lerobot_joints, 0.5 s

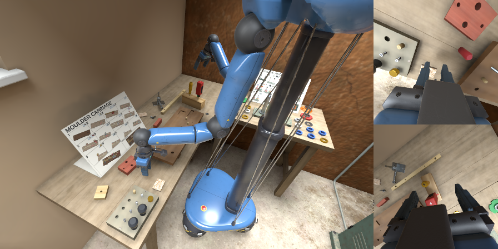R joints 35 7 124 4 -108 -9, 441 -446 322, 35 -15 -93, -40 -91 0, 94. L joints 32 0 89 0 -90 -18, 383 402 84, 0 -1 -100, 24 -97 1, 30. Torso joints 845. Base. Camera 43 832 814, 26 -73 -63, -92 -40 8
{"right_j1.pos": 34.7, "right_j2.pos": 6.5, "right_j3.pos": 123.5, "right_j4.pos": 4.4, "right_j5.pos": -108.2, "right_j6.pos": -8.6, "right_grip.pos": 100, "left_j1.pos": 31.9, "left_j2.pos": 0.4, "left_j3.pos": 89.1, "left_j4.pos": 0.5, "left_j5.pos": -90.0, "left_j6.pos": -18.0, "left_grip.pos": 32, "t1.pos": 845.0, "forward.pos": 0.0, "left.pos": 0.0, "turn_left.pos": 0.0}

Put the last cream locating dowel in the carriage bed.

{"right_j1.pos": 34.8, "right_j2.pos": 6.5, "right_j3.pos": 123.4, "right_j4.pos": 4.4, "right_j5.pos": -108.2, "right_j6.pos": -8.7, "right_grip.pos": 100, "left_j1.pos": 43.0, "left_j2.pos": 10.5, "left_j3.pos": 76.3, "left_j4.pos": 0.2, "left_j5.pos": -86.8, "left_j6.pos": -13.8, "left_grip.pos": 32, "t1.pos": 845.0, "forward.pos": 0.1, "left.pos": 0.1, "turn_left.pos": 0.0}
